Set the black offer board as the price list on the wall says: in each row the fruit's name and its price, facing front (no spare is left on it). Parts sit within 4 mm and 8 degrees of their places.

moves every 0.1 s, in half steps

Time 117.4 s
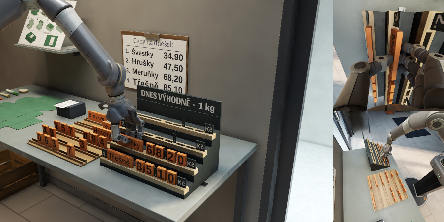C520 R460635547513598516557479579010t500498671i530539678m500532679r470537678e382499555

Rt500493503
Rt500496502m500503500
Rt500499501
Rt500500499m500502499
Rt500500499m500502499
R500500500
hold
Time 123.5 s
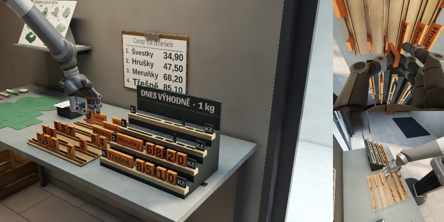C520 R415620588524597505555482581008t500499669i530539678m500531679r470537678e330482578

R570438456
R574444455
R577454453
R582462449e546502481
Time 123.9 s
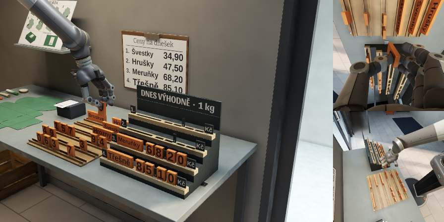C520 R432608578524597504555482581008t500499669i530539678m500531679r470537678e337479572

R583472446502500499500e552508485
R585480445
R586490447501500497500
R588496446
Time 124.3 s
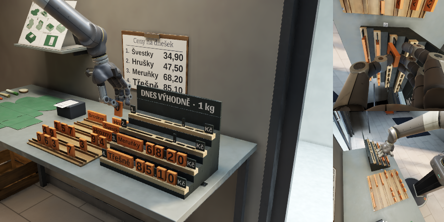C520 R451605566525597505555482581008t500499669i530539678m500531679r470537678e350482568

R588498446
R587500444502500499500e570530481
R587500444e570532479
R586500447503498497500e567534473
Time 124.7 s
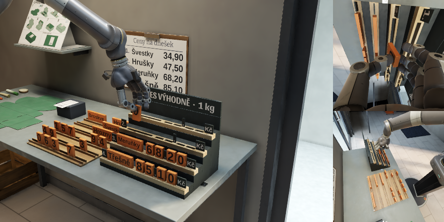C520 R470605554525597506555481581008t500499669i530539678m500531679r470537678e366489564

R585500445e565536470
R587500444e566540467
R588498446e567544464
R587500444501500497500e566548461
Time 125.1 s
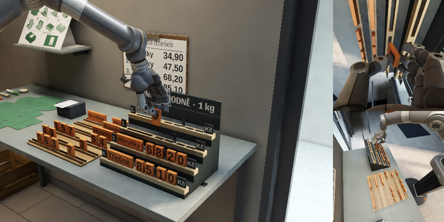C520 R490605542525597507554480582008t500499669i530539678m500531679r470537678e381498557

R585500445e563552455
R585502445503500497500e563558451
R586506447
R584514448
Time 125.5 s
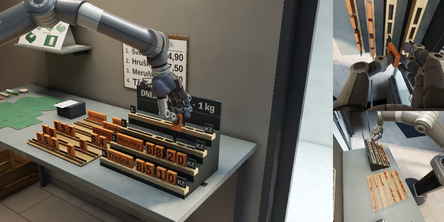C520 R506605531526596508554479581008t500499669i530539678m500531679r470537678e396512546

R568530457
R549544468
R526544486
R510536498
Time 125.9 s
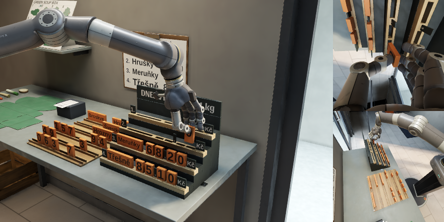C520 R518615524526596508554479581008t500499669i530539678m500531679r470537678e405527536

R501518502
R498506501
hold
hold
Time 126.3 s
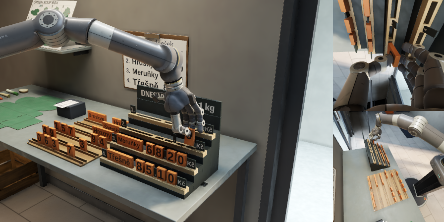C520 R518616524527596508554478581008t500499669i530539678m500531679r470537678e405527536

R504508498505502496500
R505516497510502493500
R503518497
R501516497
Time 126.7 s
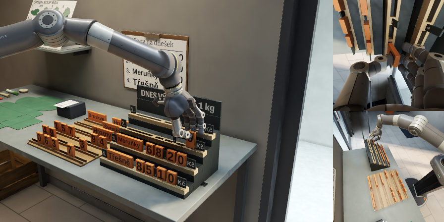C520 R519619523530595512554473580008t500499669i530539678m500531679r470537678e405527534

R499516503
R499518503
R500518500
R500516500
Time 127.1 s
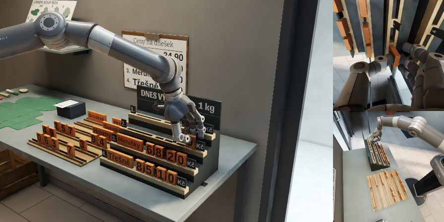C520 R519623523529595512554473580008t500499669i530539678m500531679r470537678e406529534

R500508500
hold
hold
hold
Rt500493504m500503500
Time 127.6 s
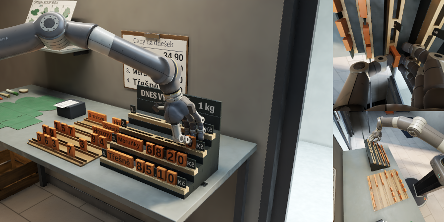C520 R519624523530595512554473580008t500500669i530539678m500531679r470537678e406529534

hold
hold
Rt500496502m500503500
Rt500499500
Rm500502499
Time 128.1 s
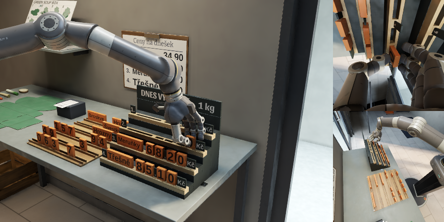C520 R519624523530595512554473580019t500493673i530539678m500535679r470537678e406529534

Rm500502499
hold
hold
R500484500
R496468502
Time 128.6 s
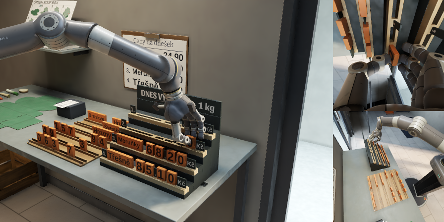C520 R519623523530595512554473580020t500493673i530539678m500536678r470537678e406529534

R477460513
R456464525e471444542
R434472539501500502500
R419486549
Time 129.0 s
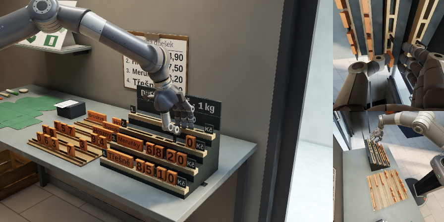C520 R508615530530595512554473580020t500493673i530539678m500536678r470537678e399516542

R413494549500500504500
R411498550
R412500552500500504500
R410500553498500505500e442452542
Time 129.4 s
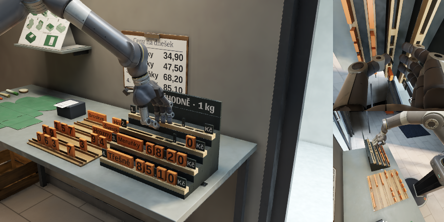C520 R488614541528595513555474580020t500493673i530539678m500536678r470537678e387501551

R409500551498500505500e442458540
R412500552500500504500e443460533
R413500549501500506500
R413500549
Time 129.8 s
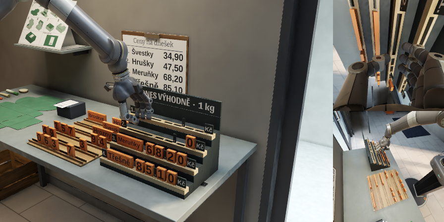C520 R468614552525596512555475580020t500493673i530539678m500536678r470537678e373491558

R413500551498500505500
R412500552498500505500
R412500552500500504500e441472521
R413500549501500506500e441474521
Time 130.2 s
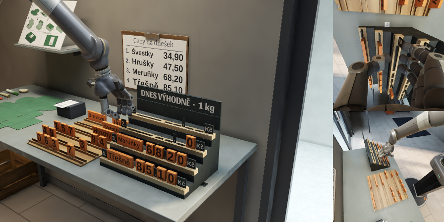C520 R448614563523597512556477580020t500493673i530539678m500536678r470537678e360484562

R413502551e444478517
R415506555500498504500e445480514
R415510555500498504500
R417514554500500504500
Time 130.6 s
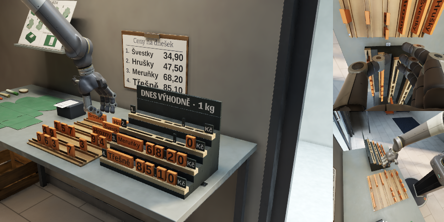C520 R429616575520597512556478580020t500493673i530539678m500536678r470537678e347479565

R419518558500500504500
R421520558500500504500
R422522560500500504500e455506527
R422524560500500504500
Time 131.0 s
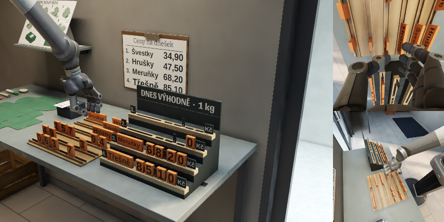C520 R411621589517598512557480580020t500493673i530539678m500536678r470537678e337478570

R422526560500500504500
R424526559500500504500
R424526559
R422526560502498504500e454514528
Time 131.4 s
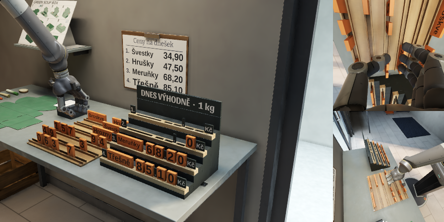C520 R396626600515598512557481580020t500493673i530539678m500536678r470537678e327480575

R422528560e454518528
R426532559501500502500e457520526
R433536551499500503500
R444540541
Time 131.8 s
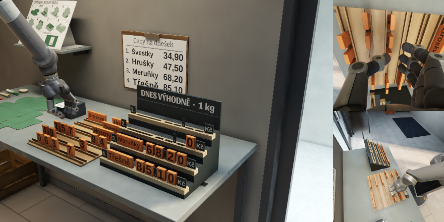C520 R378634614513598511557483580020t500493673i530539678m500536678r470537678e317485582

R468540526
R489534510
R500520500
R502506499
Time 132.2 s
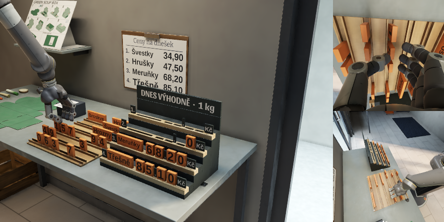C520 R376640616513598511557483580020t500493673i530539678m500536678r470537678e318489586

hold
hold
R502512499
R499524498
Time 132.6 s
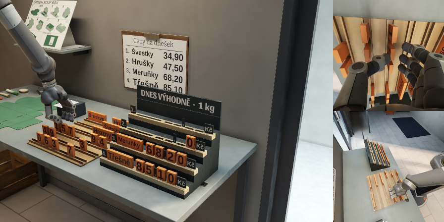C520 R375642616513598512557483580020t500493673i530539678m500536678r470537678e319489586

R500528500
R500526500
R500524500
R500518500
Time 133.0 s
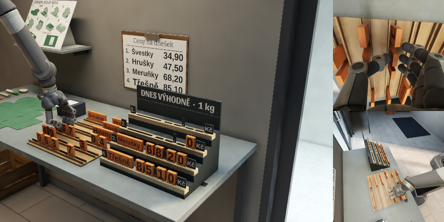C520 R375648616513598512557483580020t500493673i530539678m500536678r470537678e323493589

hold
hold
hold
hold
Rt500507497m500498501
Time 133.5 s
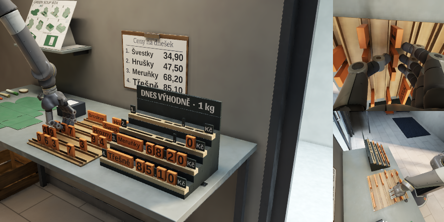C520 R375648616513598512557483580020t500493673i530539678m500536678r470537678e324493589

R500500500
hold
Rm500497500
Rt500502499m500496500
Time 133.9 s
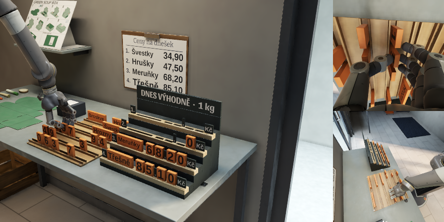C520 R375648616513598512557483580012t500499670i530539678m500534679r470537678e324493589

hold
Rm500496499
Rm500496499
Rm500495499
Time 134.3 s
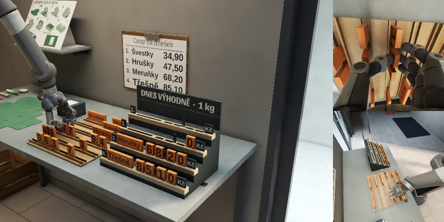C520 R375648616513598512557483580009t500500670i530539678m500531679r470537678e324493589

hold
hold
R500482500
R500462500t500501499
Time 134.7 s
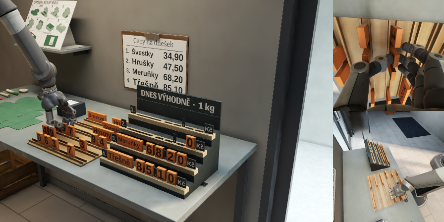C520 R376647616513598512557483580008t500500670i530539678m500531679r470537678e323492588

R500438500e460468475
R503424497e454462466
R520424486500500500500e470462463
R542432472e495466465
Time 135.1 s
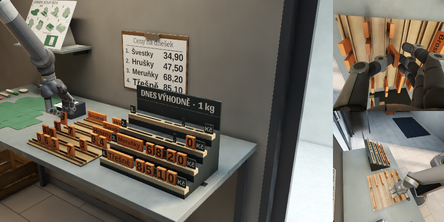C520 R377632615513598512557482580008t500499670i530539678m500530679r470537678e316484581

R563444460e518472467
R577452451500500500500e533478471
R581456447e540482473
R581458447e541484474
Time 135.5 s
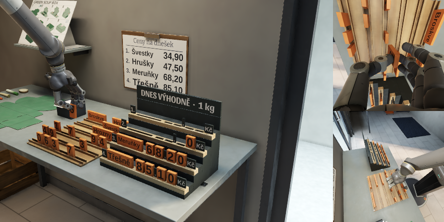C520 R393620605513598513557482580008t500499670i530539678m500530679r470537678e322478574

R582458449e539488475
R581458447500500500500e538490478
R581458447502500499500e536492479
R579458448
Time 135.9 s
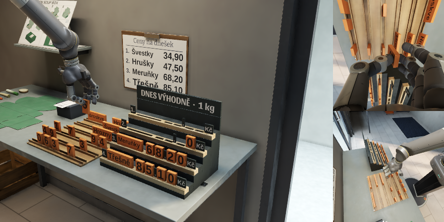C520 R411611593513598514557481580008t500499670i530539678m500530679r470537678e331476568

R579458448
R582460449
R584464448
R583468446501500497500
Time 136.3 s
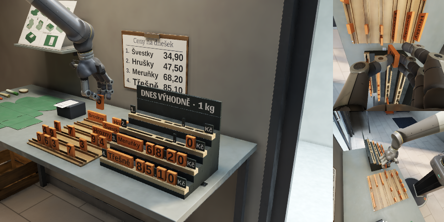C520 R429602582513598514557481580008t500499670i530539678m500530679r470537678e341476564

R585478445e552514494
R586488443e559524499
R588498444e566528494
R590500443502502499500e570530490
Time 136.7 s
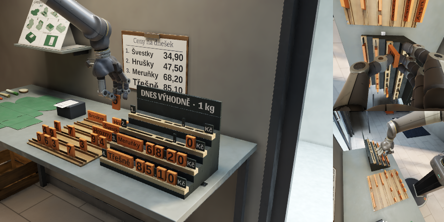C520 R446599571514598514556480580008t500499670i530539678m500530679r470537678e354480563

R589500441e570532485
R588500442501500497500e569536481
R587500444e567538478
R587500444e569542473
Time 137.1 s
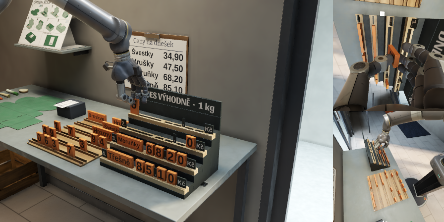C520 R468599556514598515557480580008t500499670i530539678m500530679r470537678e370489559

R588500442e569546468
R589500441503500497500e569548464
R588500444e567552460
R588500444e567558454
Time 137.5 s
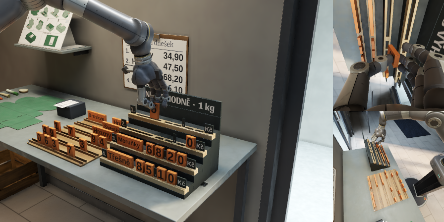C520 R488599544515598516556479580008t500499670i530539678m500530679r470537678e386500551

R588502442e568566447
R585504445
R571518454
R553532467
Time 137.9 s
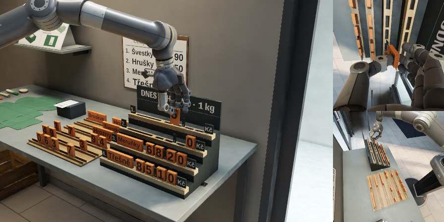C520 R505600533515598515557479580008t500499670i530539678m500530679r470537678e400516538

R529554482
R509568496
R501560502
R499542503
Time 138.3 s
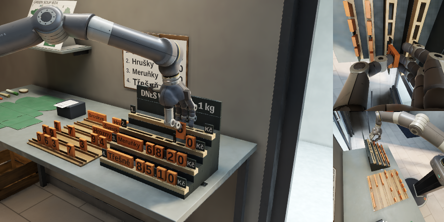C520 R510613529515598516556478580008t500499670i530539678m500530679r470537678e404525535

R498522501
hold
R501498502
hold
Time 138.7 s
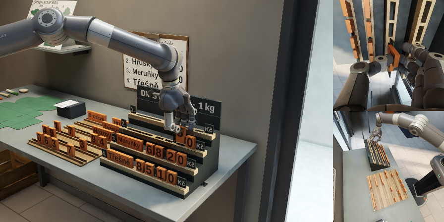C520 R510616529516598516556478580008t500499670i530539678m500530679r470537678e405526535

hold
R501506502504502498500
R499514503505504497500
R500516500
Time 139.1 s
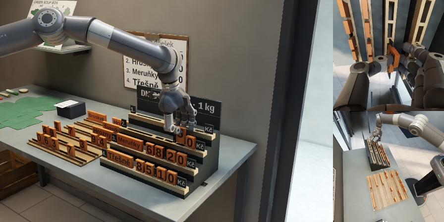C520 R510618530517597518557476578008t500499670i530539678m500530679r470537678e405526535

R500516500
R500518500
R500518500
R500516500
